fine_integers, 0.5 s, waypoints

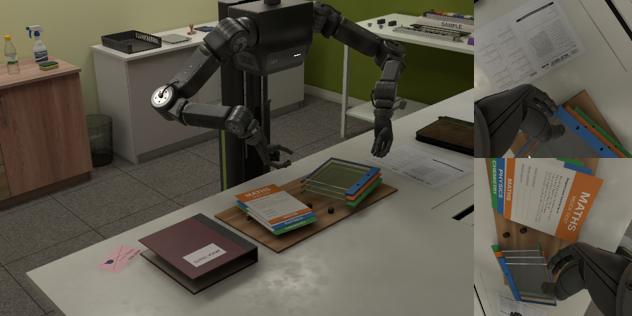R 406 -261 133, 56 80 -21, -12 -17 -98, 22, tips 13 22 104, 20 57 105, 5 56 106, -8 34 55, -18 33 50. L 534 34 104, 21 -80 -56, -1 -58 82, 24, tips 13 -21 105, 18 -57 105, 3 -57 105, -10 -58 102, -23 -60 92. Base. Camera 1648 -1503 920, -70 58 -41, 65 76 -3
40568,-26097,13258,-17186,5435,-4389,2199,1259,2201,10442,2033,5681,10507,520,5638,10551,-841,3363,5543,-1825,3281,5016,53387,3377,10366,21745,1037,2401,2365,1258,-2116,10455,1761,-5739,10519,345,-5743,10486,-1045,-5841,10231,-2336,-6002,9164,0,0,0

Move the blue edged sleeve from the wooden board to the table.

39595,-26028,13695,-17176,5311,-4398,2227,1268,2180,10445,2038,5696,10511,518,5653,10557,-845,3367,5550,-1808,3281,5023,52477,3421,10934,21726,978,2513,2373,1269,-2099,10456,1756,-5659,10521,348,-5704,10486,-1045,-5820,10225,-2332,-6018,9165,-8299,136,36
